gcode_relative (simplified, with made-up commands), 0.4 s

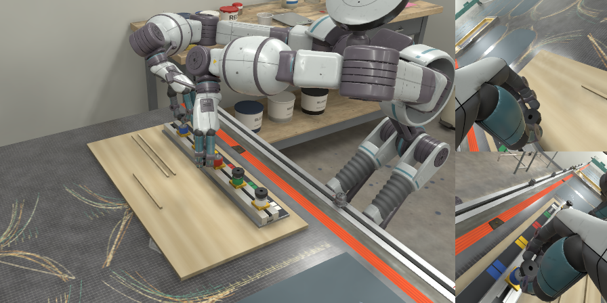R 692 -204 111, -1 4 -100, -25 97 4, 25, tips 21 34 153, 34 79 154, 9 79 155. L 765 64 119, 3 2 -100, -38 -92 -3, 25, tips 21 -34 153, 34 -79 155, 9 -80 154. Base. Camera 1296 1041 806, -45 -73 -52, -85 52 1

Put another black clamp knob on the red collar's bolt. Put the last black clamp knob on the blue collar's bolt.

T1 G91 G1 X-1.1 Y-0.4 Z-0.1 A0.0 B0.0 C0.0 S9.9
T2 G91 G1 X-57.1 Y-38.7 Z-5.2 A0.2 B0.0 C20.6 S10.3
